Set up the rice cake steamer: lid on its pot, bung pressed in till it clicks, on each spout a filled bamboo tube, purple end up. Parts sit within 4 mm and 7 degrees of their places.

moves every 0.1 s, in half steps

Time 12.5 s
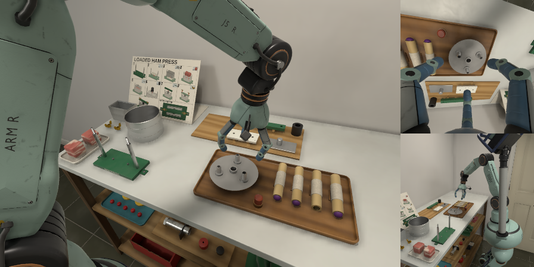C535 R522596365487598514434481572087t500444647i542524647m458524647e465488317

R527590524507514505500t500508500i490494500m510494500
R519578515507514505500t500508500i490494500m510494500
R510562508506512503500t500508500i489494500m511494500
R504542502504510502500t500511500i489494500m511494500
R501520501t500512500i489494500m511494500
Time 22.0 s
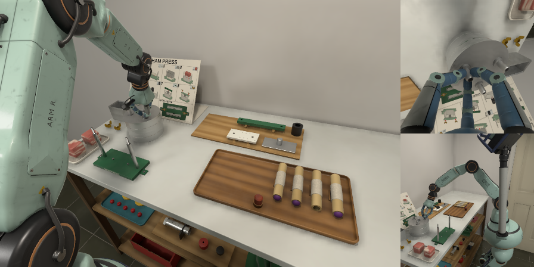C535 R433606443480593532451463579010t500490645i512508647m488508647e439501350

hold
R500506500t500513493i473487481
hold
Rt500510495i479490487m520490488
R500502500t500503498i492496496m507496496
R500500500t500499500i501500500m499500500
R500498500t500497500i502501500m498501500
Rt500495500i504502500m496502500
Rt500486500i510505499m490506499
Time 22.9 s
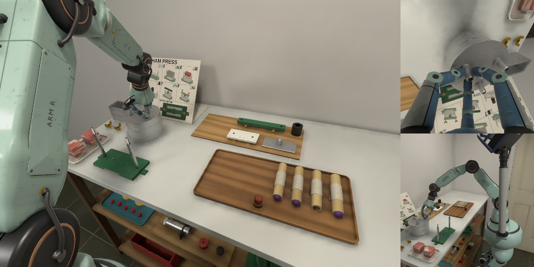C535 R433606443480593532451463579018t500486645i516510647m485510647e439500350

Rt500487501i509504499m491505499
Ri505502500m494502500
R500498500t500497501
R500482500496504498500
R501460499494506497500
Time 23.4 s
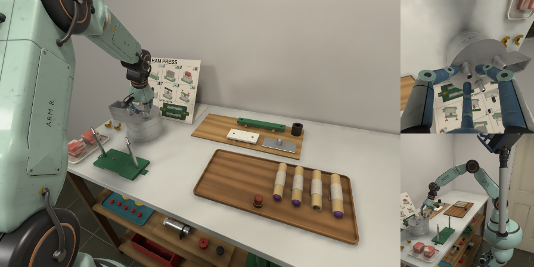C535 R433603443481593530452465581036t500474647i522513647m477513647e439500349

R510442488492506497500
R525432474489508497500
R547452454490508495500
R565476438493506495500
R574492430493504498500
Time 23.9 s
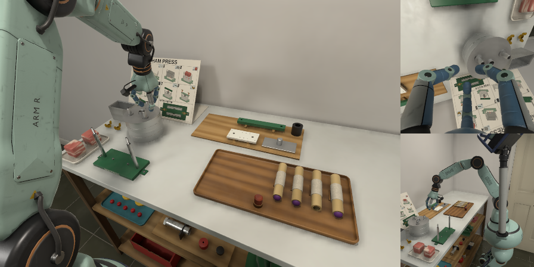C535 R445591431486596525457472586036t500474647i522513647m477513647e441493340

R578496426493504498500
R577500427494504497500
R577500427494504497500
R577500427493504495500
R577500427493504495500
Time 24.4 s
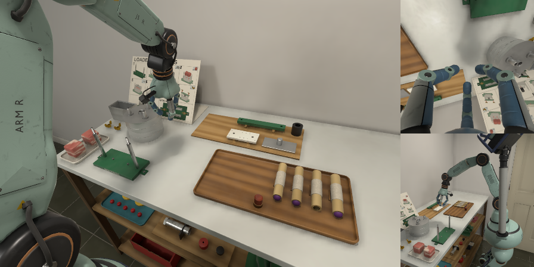C535 R466591411489597520459477589036t500474647i522513647m477513647e446487328

R578502426493504498500
R576500426493502498500
R577500427493502495500
R575502428493504495500
R575508428494504497500
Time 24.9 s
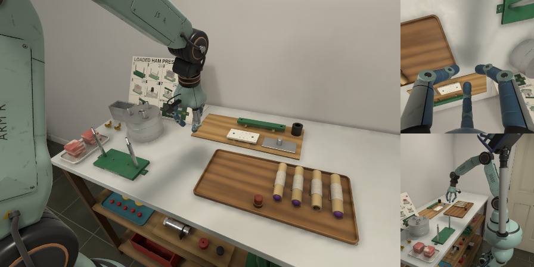C535 R487591390492598516462482591036t500474647i522513647m477513647e450484320

R575512428494504497500
R577516427494504497500
R575522428494504497500
R575528431493504495500
R575532431493504495500
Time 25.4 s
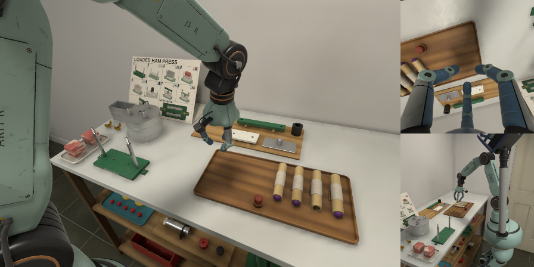C535 R509597370494599511465487593036t500474647i522513647m477513647e456485317

R574538430494504497500
R570540434494504497500
R571542432493504495500
R568544435493504495500
R558550447493506495500
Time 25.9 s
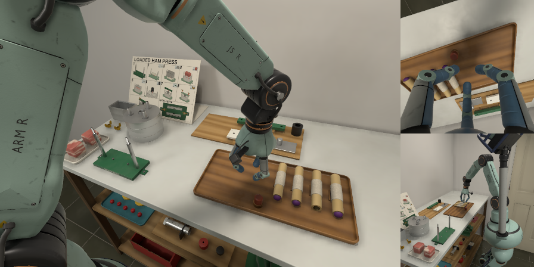C535 R528608352497600507468492595036t500474647i522513647m477513647e468490317

R543554461490508495500
R524548478489508494500
R507536493492506494500
R500520500
hold
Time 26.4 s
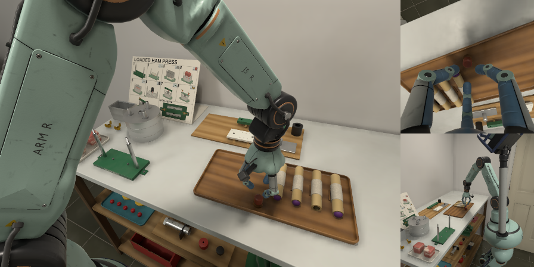C535 R532618348500600501473499596036t500474647i522513647m477513647e476495320

hold
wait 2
R500500500499500501500
hold
hold
R499516499
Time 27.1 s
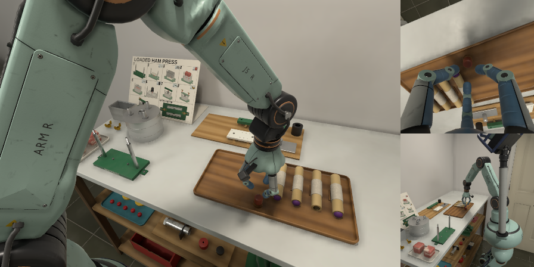C535 R532618348500600500473500596036t500474647i522513647m477513647e476495320

R496532496
R496540496
R497544497
R497538497
R499528499
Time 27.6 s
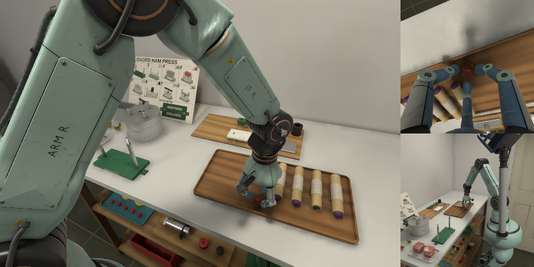C535 R531628347499600500473500596036t500474647i522513647m477513647e480499322

R500516500
hold
hold
hold
Rt500505500i495497500m505497500
hold
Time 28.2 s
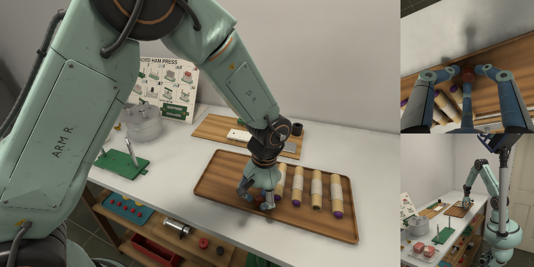C535 R531630347500600500473500596031t500477647i520512647m479512647e481500323

Rt500505500i495497500m505497500
Rt500505500i494497500m505497500
Rt500505500i495497500m505497500
Rt500505500i494497500m505497500
Rt500503499i495497498m504498498
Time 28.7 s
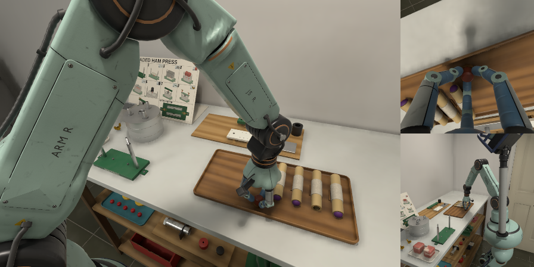C535 R531630347500600500473500596021t500482647i516509648m484509648e481500323

R500500500t500508496i488493493m511494494
Rt500514493i481489488m518490489
Rt500515492i479488487m520489488
hold
hold
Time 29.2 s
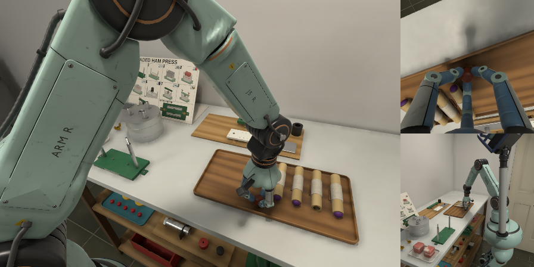C535 R531630347500600500473500596018t500484646i514508647m485509647e481500323

R500480500499494499500t500520488i472484480m527485481
R497458503499488499500t500523486i469483476m530483477
R488438511500482500500t500523486i469482476m531483477
R476428524500478500500
R460430542500480500500i469482476
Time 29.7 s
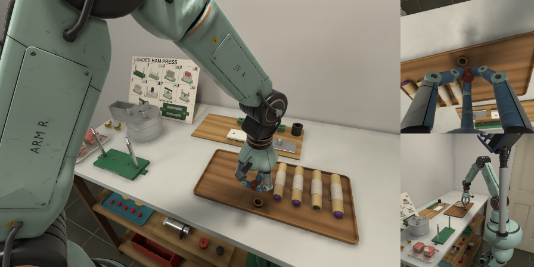C535 R528616351501600500459500591017t500484646i514508647m485509646e473493320

R444438557501482501500
R436446564501482501500
R435448565500484500500
R436450566499484501500
R433450569500484503500
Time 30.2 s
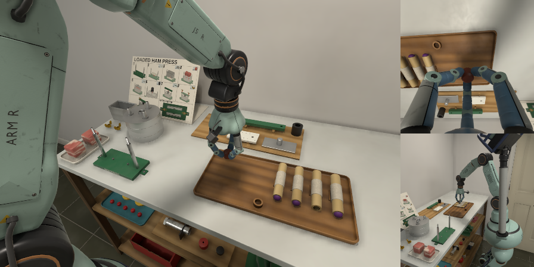C535 R510600368501600499445501583017t500484646i514508647m485509646e459487320

R433456569501484501500
R430460569501482501500
R432466571500482503500
R429472573500482503500
R427480575501482501500
